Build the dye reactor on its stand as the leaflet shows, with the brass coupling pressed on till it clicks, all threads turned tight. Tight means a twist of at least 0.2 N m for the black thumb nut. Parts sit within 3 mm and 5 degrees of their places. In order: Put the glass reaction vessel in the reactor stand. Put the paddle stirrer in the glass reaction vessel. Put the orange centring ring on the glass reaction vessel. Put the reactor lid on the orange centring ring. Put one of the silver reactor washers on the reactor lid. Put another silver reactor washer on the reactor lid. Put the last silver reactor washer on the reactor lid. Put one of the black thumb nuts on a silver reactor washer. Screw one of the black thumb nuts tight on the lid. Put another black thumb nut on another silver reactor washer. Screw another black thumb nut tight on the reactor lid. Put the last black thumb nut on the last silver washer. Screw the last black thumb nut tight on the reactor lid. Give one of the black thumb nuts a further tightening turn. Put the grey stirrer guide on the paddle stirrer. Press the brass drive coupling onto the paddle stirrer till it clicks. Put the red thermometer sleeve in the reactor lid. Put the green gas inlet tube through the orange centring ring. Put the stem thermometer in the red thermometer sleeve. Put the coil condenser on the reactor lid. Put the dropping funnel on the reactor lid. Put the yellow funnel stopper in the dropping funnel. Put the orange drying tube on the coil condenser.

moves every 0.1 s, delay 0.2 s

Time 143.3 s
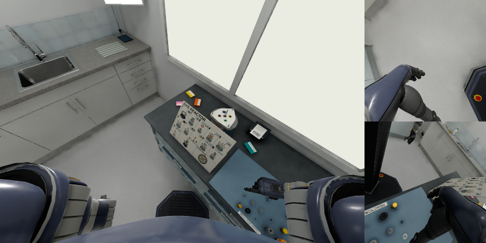C555 R590679265500600500405500531072t515488623i515606623m506543574r490540566l478539560e618568215 L378746237542581460571443459096t515512623i521394624m504394625r487393622l472396602e426634246

R499524500e500524501 L499525500e492518499
R499522500e500522501 L500523500e496519500
R499520499e500520500 L500521499e500520500
R500519499e500519500 L500519499e502521500
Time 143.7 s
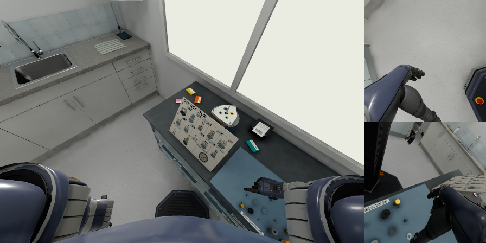C555 R590680265500600500405500531072t515488623i515606623m506543574r490540566l478539560e618569215 L378748237542581460571443459096t515512623i521394624m504394625r487393622l472396602e423633245

R500518500e500519500 L499519500e502521500
R500519500e500520500 L500520500e501521500
R500520500e500521500 L500521500e500521500
R500518499e500519499 L500518500e505522501
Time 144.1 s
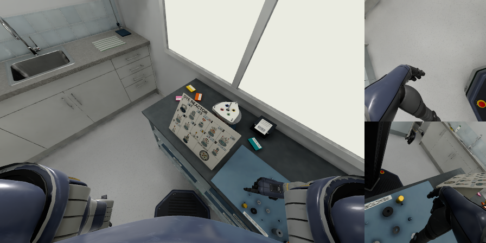C555 R590680265500600500405500531072t515488623i515606623m506543574r490540566l478539560e618568215 L378748237542581460571443459096t515512623i521394624m504394625r487393622l472396602e424632245

R499511499e500513499 L499511500e510521501
hold
R500500500
hold
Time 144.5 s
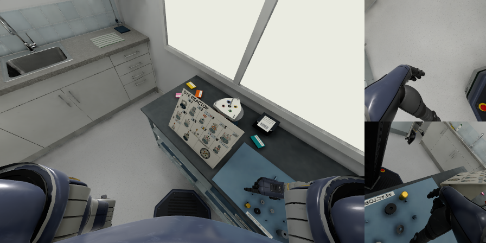C555 R590678265500600500405500531072t515488623i515606623m506543574r490540566l478539560e618566215 L378746237542581460571443459096t515512623i521394624m504394625r487393622l472396602e427633246

hold
hold
hold
hold
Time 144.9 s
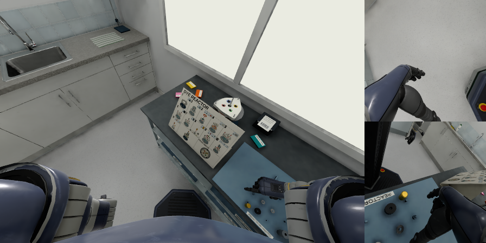C555 R590679265500600500405500531072t515488623i515606623m506543574r490540566l478539560e618566215 L378746237542581460571443459096t515512623i521394624m504394625r487393622l472396602e426633246

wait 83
R500499499 L500499499
R500493499e500494500 L500494499e500493500
R499485500e500485500 L500486500e499484500
R499478500e500479500 L500478500e502480500
R499474500e500475500 L500474500e507481500
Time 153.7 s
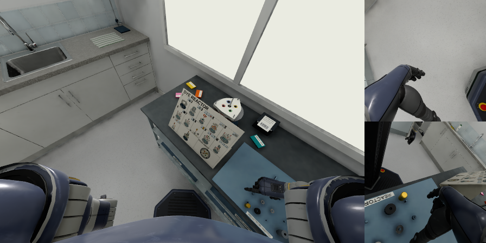C555 R590678265500600500405500531072t515488623i515606623m506543574r490540566l478539560e618566215 L378746237542581460571443459096t515512623i521394624m504394625r487393622l472396602e426633246

R500476499e500477500 L501476500e505481500
R500478499e500479500 L500479500e501480500
R500480499e500481500 L500480499e499480500
R499481500e500482500 L500481499e498479500
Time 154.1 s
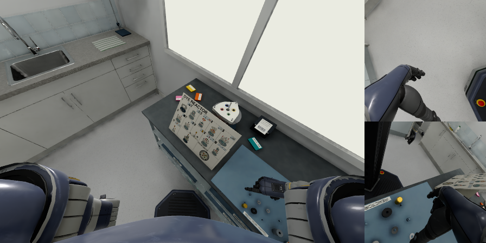C555 R590677265500600500405500531072t515488623i515606623m506543574r490540566l478539560e618565215 L378744237542581460571443459096t515512623i521394624m504394625r487393622l472396602e428633246

R499485500e500485501 L500486500e492477500
L499493500e491485500
hold
hold
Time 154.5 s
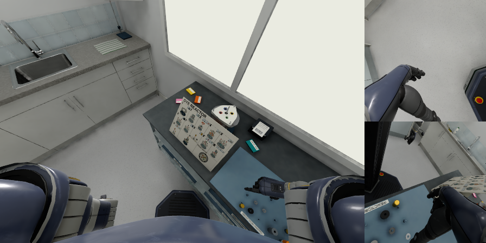C555 R590679265500600500405500531072t515488623i515606623m506543574r490540566l478539560e618566215 L379746237542581460571443459096t515512623i521394624m504394625r487393622l472396602e426633246

hold
hold
hold
hold
hold
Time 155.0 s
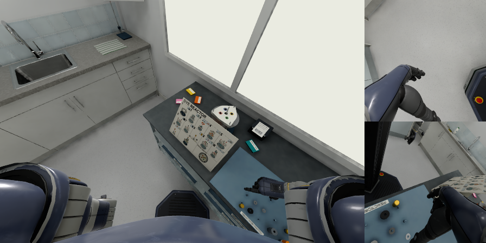C555 R590679265500600500405500531072t515488623i515606623m506543574r490540566l478539560e618566215 L378746237542581460571443459096t515512623i521394624m504394625r487393622l472396602e426633246

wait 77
R500498500 L500499500
R500492500e500493500 L500493500e500493500
R500485499e500485500 L500485500e499484500
R500482499e500482500 L500482499e498480499
R499485499e500485501 L500485499e499483499
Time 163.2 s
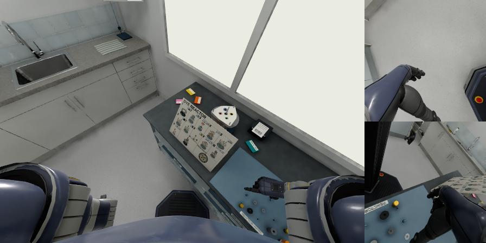C555 R590678265500600500405500531072t515488623i515606623m506543574r490540566l478539560e618566215 L378746237542581460571443459096t515512623i521394624m504394625r487393622l472396602e426633246

R499491500 L500491499e499490500
Le500497500
hold
hold
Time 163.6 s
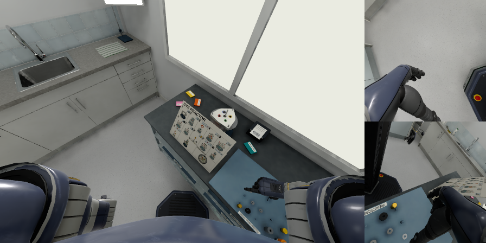C555 R590679265500600500405500531072t515488623i515606623m506543574r490540566l478539560e618566215 L379746237542581460571443459096t515512623i521394624m504394625r487393622l472396602e426633246

R500499499
hold
hold
hold
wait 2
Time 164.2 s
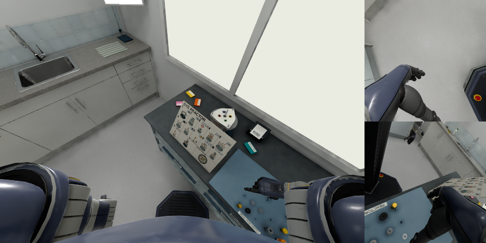C555 R590679265500600500405500531072t515488623i515606623m506543574r490540566l478539560e618566215 L379746237542581460571443459096t515512623i521394624m504394625r487393622l472396602e426633246

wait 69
R500501500 L500502500
R500506500e500507500 L500507500e500507500
R499513500e500514500 L499514500e501515500
R499520499e500521500 L500520500e500520500
R500525499e500525501 L500525500e493519500
R500524500e500525501 L500525500e493519500
